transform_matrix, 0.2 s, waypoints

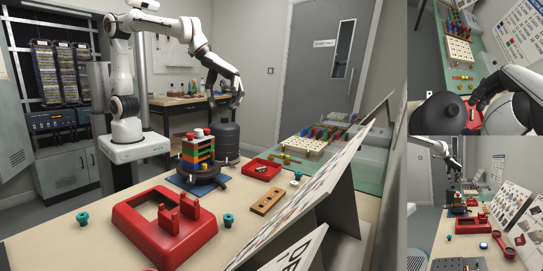R 534 218 241, 7 -7 -100, 55 84 -2, 46, tips 21 33 177, 33 100 178, 9 100 178, -14 58 93, -30 55 85. Base. Camera 1123 -361 361, -74 61 -29, 63 77 1
matrix: -0.834 0.548 0.069 0.534 0.544 0.836 -0.068 0.218 -0.094 -0.019 -0.995 0.241; gripper: 0.046; thumb: 0.021 0.033 0.177; index: 0.033 0.100 0.178; middle: 0.009 0.100 0.178; ring: -0.014 0.058 0.093; little: -0.030 0.055 0.085
base: 0.000 0.000 0.000

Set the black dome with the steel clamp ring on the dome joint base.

matrix: -0.897 0.434 0.077 0.525 0.431 0.901 -0.055 0.242 -0.093 -0.016 -0.996 0.217; thumb: 0.021 0.032 0.177; index: 0.033 0.099 0.178; middle: 0.009 0.099 0.178; little: -0.030 0.055 0.084
